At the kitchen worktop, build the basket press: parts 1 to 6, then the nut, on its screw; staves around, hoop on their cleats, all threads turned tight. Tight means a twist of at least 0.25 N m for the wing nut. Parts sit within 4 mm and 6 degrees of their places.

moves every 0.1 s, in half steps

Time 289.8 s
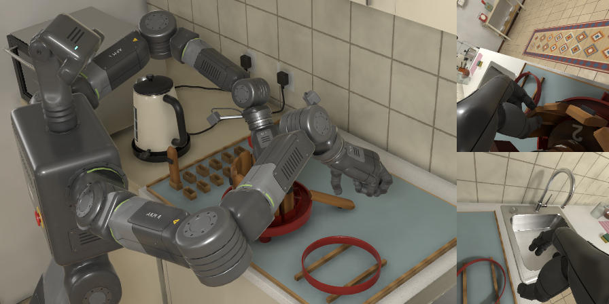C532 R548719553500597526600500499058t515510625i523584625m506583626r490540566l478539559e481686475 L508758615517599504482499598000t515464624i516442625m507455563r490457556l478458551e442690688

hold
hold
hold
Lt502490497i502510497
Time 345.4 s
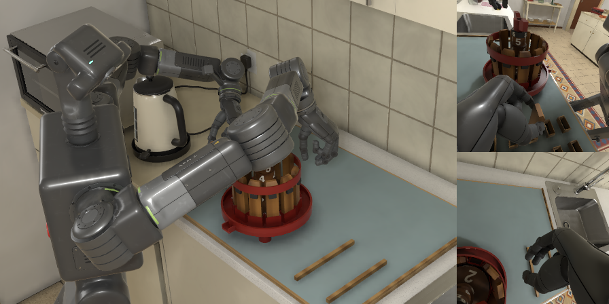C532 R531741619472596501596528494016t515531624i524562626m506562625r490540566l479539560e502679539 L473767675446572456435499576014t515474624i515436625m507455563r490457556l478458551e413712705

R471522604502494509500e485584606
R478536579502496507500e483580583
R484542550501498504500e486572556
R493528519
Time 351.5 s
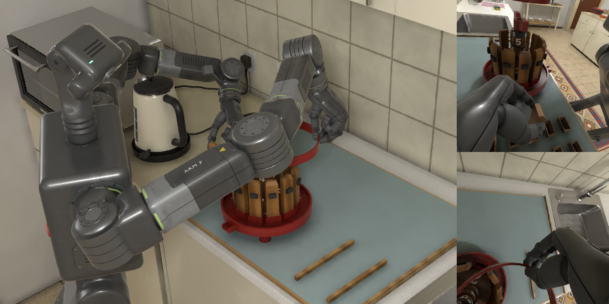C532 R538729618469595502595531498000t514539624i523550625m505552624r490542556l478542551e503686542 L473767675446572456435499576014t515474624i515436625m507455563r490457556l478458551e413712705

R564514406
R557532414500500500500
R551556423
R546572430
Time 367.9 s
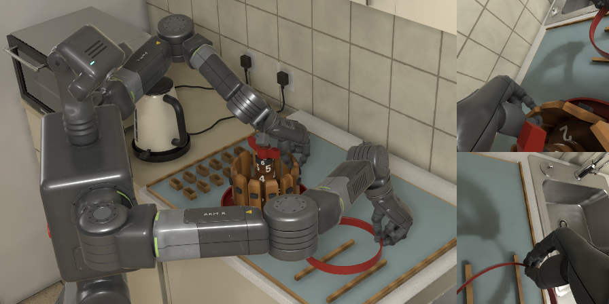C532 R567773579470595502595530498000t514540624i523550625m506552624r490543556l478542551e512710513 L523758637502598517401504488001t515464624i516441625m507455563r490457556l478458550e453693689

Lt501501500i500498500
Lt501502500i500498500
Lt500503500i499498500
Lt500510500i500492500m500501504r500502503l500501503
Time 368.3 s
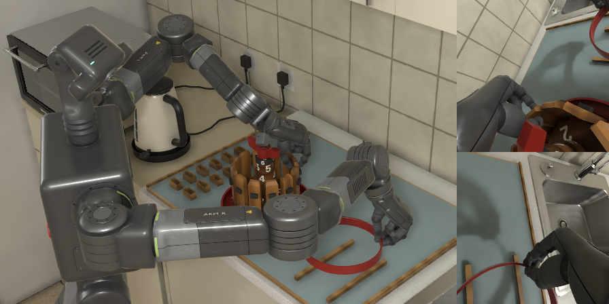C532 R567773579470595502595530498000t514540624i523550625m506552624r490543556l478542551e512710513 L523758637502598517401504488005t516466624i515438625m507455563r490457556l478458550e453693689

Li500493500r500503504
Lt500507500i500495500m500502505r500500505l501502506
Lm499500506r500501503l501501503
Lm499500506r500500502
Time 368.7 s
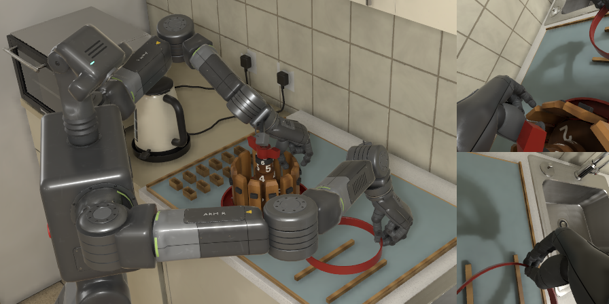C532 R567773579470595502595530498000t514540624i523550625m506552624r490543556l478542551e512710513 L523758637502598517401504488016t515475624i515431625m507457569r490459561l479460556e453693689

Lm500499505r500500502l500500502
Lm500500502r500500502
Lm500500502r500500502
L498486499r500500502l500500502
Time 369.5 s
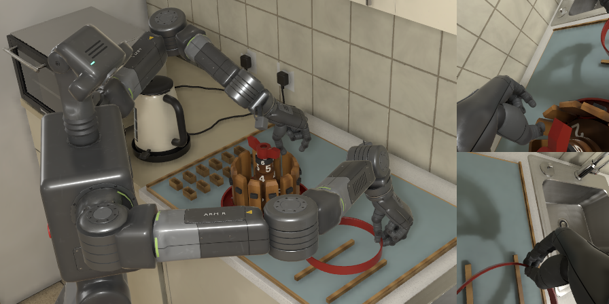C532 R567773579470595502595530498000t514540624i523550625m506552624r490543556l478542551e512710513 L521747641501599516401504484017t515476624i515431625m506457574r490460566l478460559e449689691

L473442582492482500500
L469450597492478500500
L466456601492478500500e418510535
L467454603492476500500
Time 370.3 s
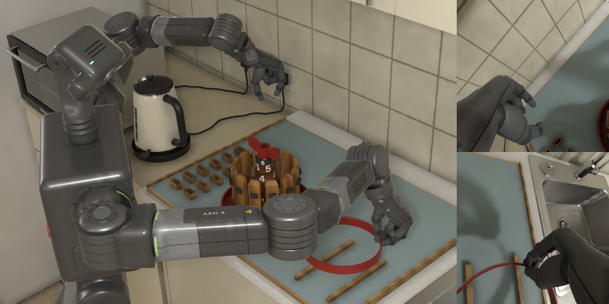C532 R567773579470595502595530498000t514540624i523550625m506552624r490543556l478542551e512710513 L509730681499600504411501454017t515476624i515431625m506457574r490460566l478460559e419695703

L466462601492476498500
L471480588494480498500
L478504564496486499500
Rt507539476i495482491 L486518536498492499500
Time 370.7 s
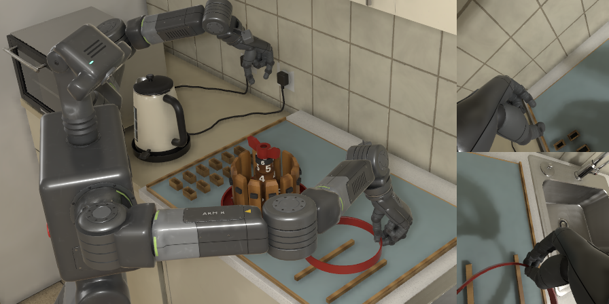C532 R567773579470595502595530498000t514540624i523550625m506552624r490543556l478542551e512710513 L503728697500600500417500444017t515476624i515431625m506457574r490460566l478460559e410699704

L494512515
hold
Ri494484492
L497496495
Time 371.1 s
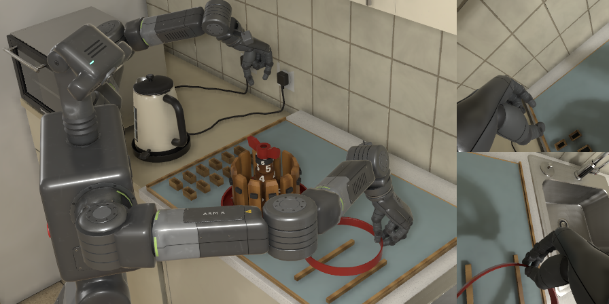C532 R567773579470595502595530498000t514539624i525549625m506552624r490543556l478542551e512710513 L503729698500600500418500443017t515476624i515431625m506457574r490460566l478460559e409701704

hold
hold
hold
L499496496
hold
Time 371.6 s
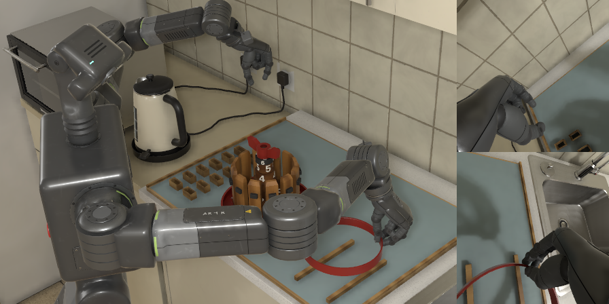C532 R567773579470595502595530498000t514539624i525549625m506552624r490543556l478542551e512710513 L503729698500600500418500443017t515476624i515431625m506457574r490460566l478460559e409701704

hold
hold
R490476507499502502500
R480452521
R469426537500504500500
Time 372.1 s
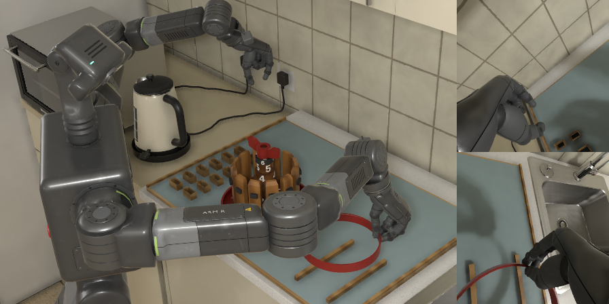C532 R565769581470595502595530497000t514539624i525549625m506553624r490543556l478542551e512708514 L503729697500600500418500443017t515476624i515431625m506457574r490460566l478460559e409700704

R461414543499506502500t508540476m498479486
R460404547499506502500
R457400548501506502500
R457402548501506502500
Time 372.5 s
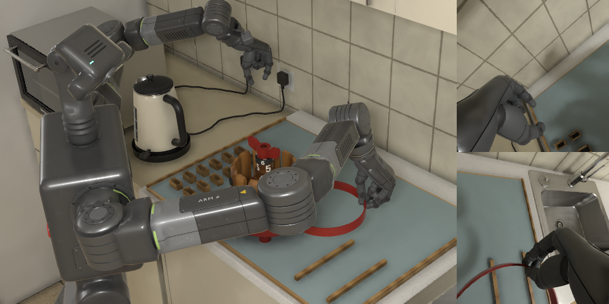C532 R558752591470595503595530493000t514539624i525549625m506553624r490543556l478542551e511699519 L503729698500600500418500443017t515476624i515431625m506457574r490460566l478460559e409700704

R457404548499508502500
R456406552499508502500
R453412557499508502500
R444432567499508502500
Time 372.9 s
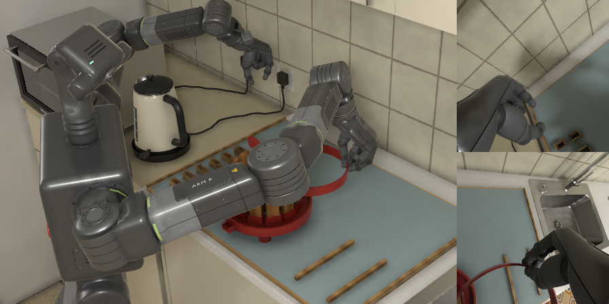C532 R549734602470595505595530488000t514540624i525549625m506552624r490543556l478542551e508689529 L503729698500600500418500443017t515476624i515431625m506457574r490460566l478460559e409700704

R435456575499508504500
R431480583501510504500
R433498585501512502500t509540475i493483491
R436526580499510502500
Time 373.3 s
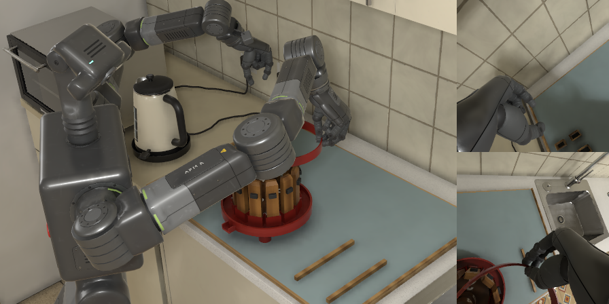C532 R536729618470595507593531481000t515540624i525549625m506552624r490543556l478542551e502686544 L503729698500600500418500443017t515476624i515431625m506457574r490460566l478460559e409700704

R443548569499508502500
R457562548501506502500
R474562528502506501500
R487556511 L497496495
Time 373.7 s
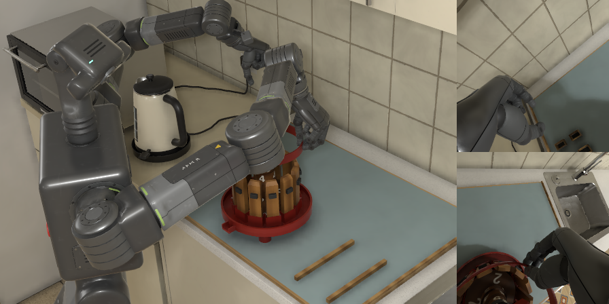C532 R527740630470595508592531476000t515540624i523550625m506552624r490543556l478542551e499691554 L503729698500600500418500443017t515476624i515431625m506457574r490460566l478460559e409700704

R491544504t508540476i495481490m499480487
R494524500
hold
hold
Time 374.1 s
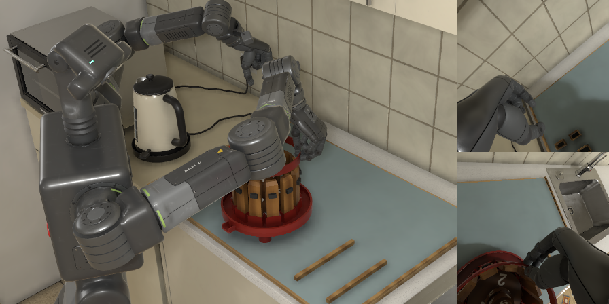C532 R526747631470595508592531476000t515540624i523550625m505552624r490543556l478542551e500694554 L503729697500600500418500443017t515476624i515431625m506457574r490460566l478460559e409700704

hold
hold
R499502498504494501500
R498510499504490499500
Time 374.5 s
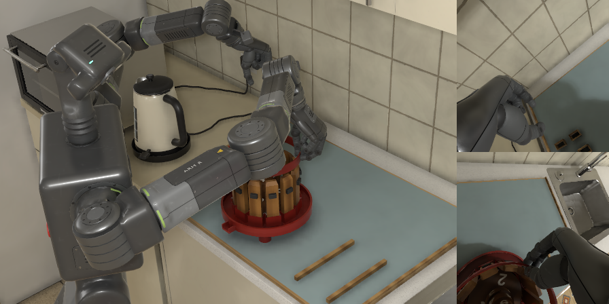C532 R526747631471595508592531477000t515540624i523550625m505552624r490543556l478542551e500694554 L503729698500600500418500443017t515476624i515431625m506457574r490460566l478460559e409700704

R498518499504490499500
R498518499502492501500
R499520498502496501500
R499520498
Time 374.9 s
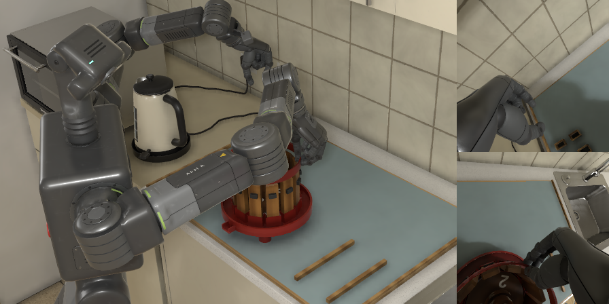C532 R526751631471595508594530483000t515540624i523550625m505552624r490543556l478542551e501697553 L503729698500600500418500443017t515476624i515431625m506457574r490460566l478460559e409700704

R499520498
R499520496
R497522495e502524507
R497520495e503528505
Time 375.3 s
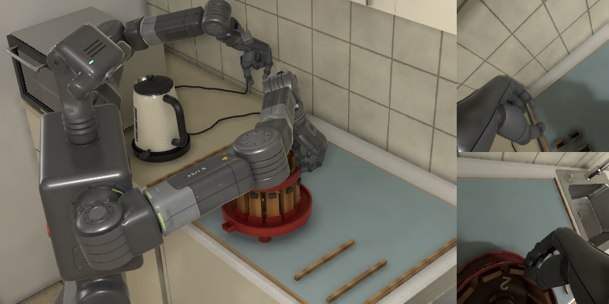C532 R527756631471595508594530483000t515540624i523550625m505552624r490543556l478542551e502700552 L503729698500600500418500443017t515476624i515431625m506457574r490460566l478460559e409700704

R497510497
hold
hold
R499498498500500500500t506531484i496485493m499485491
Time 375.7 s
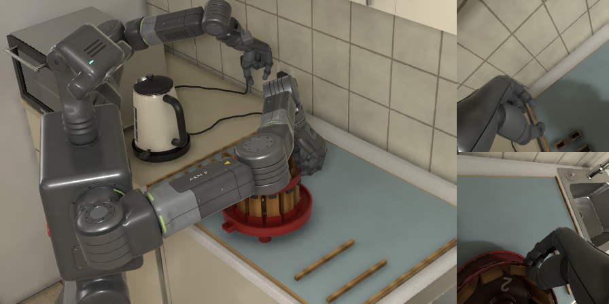C532 R526758631471595508594530483000t515540624i523550625m505552624r490543556l478542551e502702552 L503729698500600500418500443017t515476624i515431625m506457574r490460566l478460559e409700704

Rt502511496i499495498m500495497
Rt499500500i499501500m499500500
Rt499499500i497502500m499501500
Rt500499500i499502500m499502500
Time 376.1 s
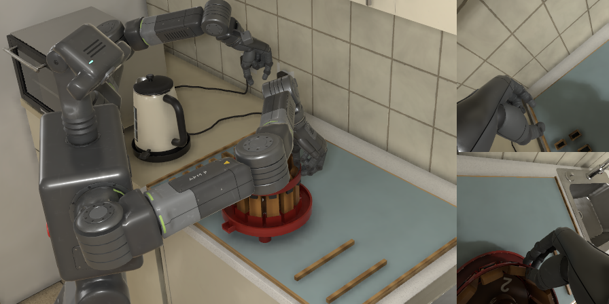C532 R527758631472596508594530483000t514537624i524552625m505553624r490543556l478542551e502702553 L503729698500600500418500443017t515476624i515431625m506457574r490460566l478460559e409700704

Rt500499499i500503500m500503500
Rt501496499i500507500m500506500r500499501l500499501
Rt501495500i500507500m501506501r500498504l500499504
Rt501495501m501503501r500499503l500499503
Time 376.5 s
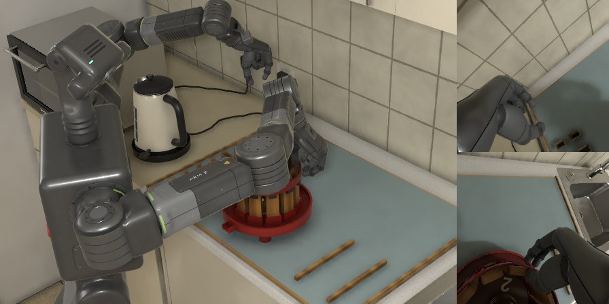C532 R527758631471595508594530483009t515534623i523558625m506559624r490542558l478541553e502702552 L503729698500600500418500443017t515476624i515431625m506457574r490460566l478460559e409700704

Rt501496501m501501501r500499506l501499505
R497494497r500499505l501499504
R497480497r500499505l501499504
R497464497t500499501r500500502l500500502
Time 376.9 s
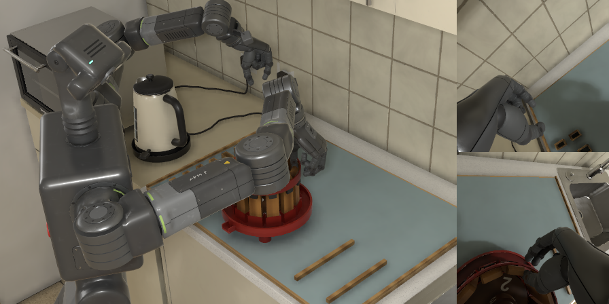C532 R526757631471595508594530483014t515531624i523560625m506560625r490540564l479539558e502701552 L503729698500600500418500443017t515476624i515431625m506457574r490460566l478460559e409700704

R499454498r500500502
R499458498t500501500l500500501
R499472498t500503500
hold
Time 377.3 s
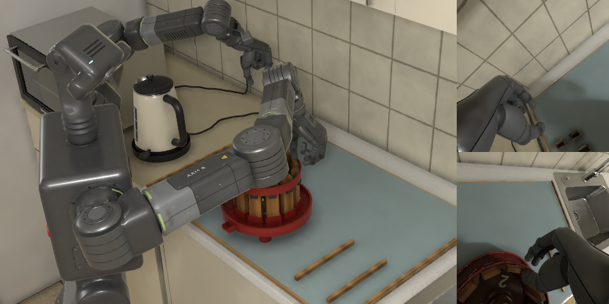C532 R526750631471595508594530483013t515532625i523560625m506560625r490540566l478539560e501697553 L503729698500600500418500443017t515476624i515431625m506457574r490460566l478460559e409700704

hold
hold
hold
R505488474499500496500t500498500i500502500m500502500
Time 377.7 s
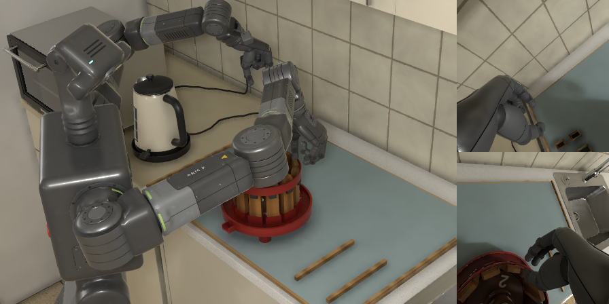C532 R526750631471595508594530483012t515533625i523560625m506560625r490540566l478539560e501697553 L503729698500600500418500443017t515476624i515431625m506457574r490460566l478460559e409700704

R512476449498500493500t500492500i500508500m500508500
R523464423499500489500t500487500i500513500m500513500
R527460412499500487500t500484500i500516500m500516500
R529458402497500487500t500483499i500517500m500517500
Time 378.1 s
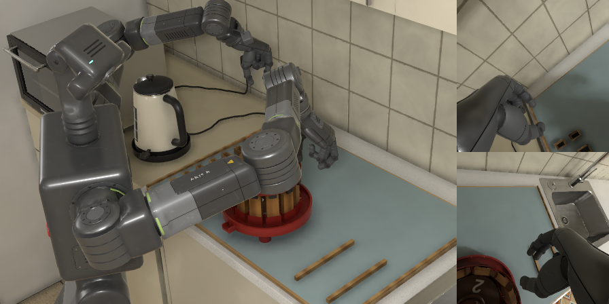C532 R532743617479597508596522483042t515519625i523575625m507576625r490540566l478539560e506693540 L503729697500600500418500443017t515476624i515431625m506457574r490460566l478460559e409700704

R527456402496500486500
R527456404496500486500
R529456404498500485500
R529456402497500487500
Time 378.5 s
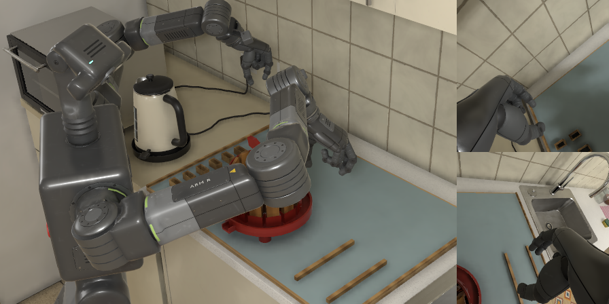C532 R538735598489599506598512482060t515509624i523584625m507584625r490540566l478539560e508687522 L503729698500600500418500443017t515476624i515431625m506457574r490460566l478460559e409700704

R529458402497500487500
R529462402496500486500
R528472406496500486500
R521494425497500489500
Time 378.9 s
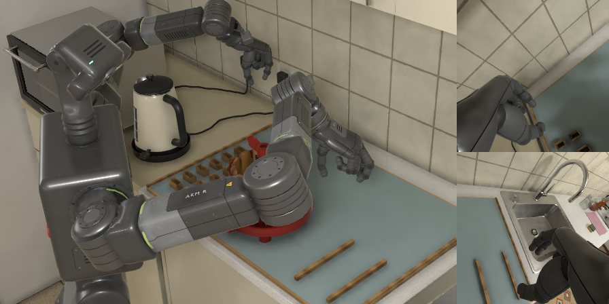C532 R545729579498600503598502482060t515509624i523584625m507584625r490540566l478539560e507683505 L503729697500600500418500443017t515476624i515431625m506457574r490460566l478460559e409700704

R514516448498500493500
R505518474
hold
hold
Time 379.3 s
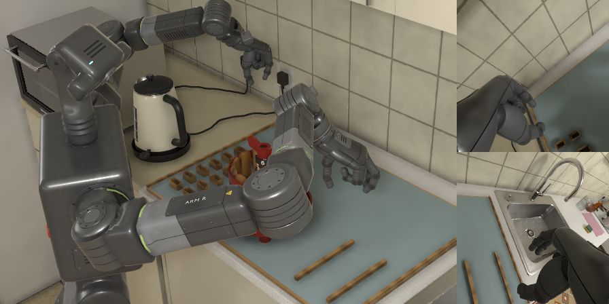C532 R547731574500600503598500482060t515509624i523584625m507584625r490540566l478539560e507685499 L503729698500600500418500443017t515476624i515431625m506457574r490460566l478460559e409700704

hold
hold
R499498496
hold
hold
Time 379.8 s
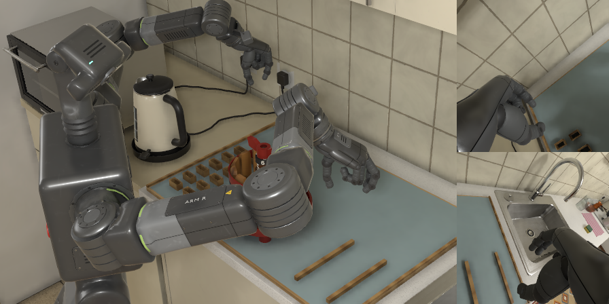C532 R547731574500600503598500482060t515509624i523584625m507584625r490540566l478539560e507685499 L503729697500600500418500443017t515476624i515431625m506457574r490460566l478460559e409700704

hold
hold
hold
hold
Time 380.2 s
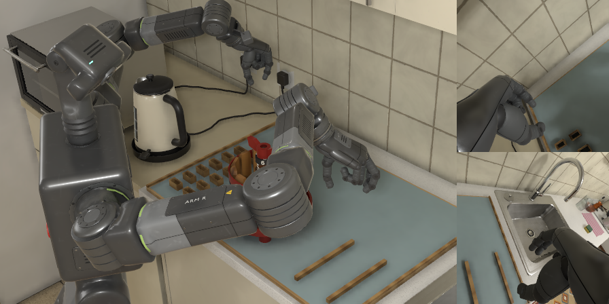C532 R547731574500600503598500482060t515509624i523584625m507584625r490540566l478539560e507685499 L503729698500600500418500443017t515476624i515431625m506457574r490460566l478460559e409700704

hold
hold
hold
hold
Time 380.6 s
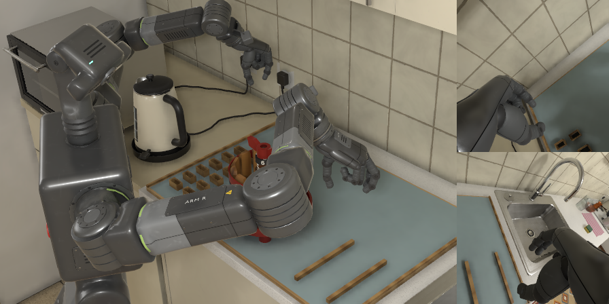C532 R547731574500600503598500482060t515509624i523584625m507584625r490540566l478539560e507685499 L503729698500600500418500443017t515476624i515431625m506457574r490460566l478460559e409700704

done
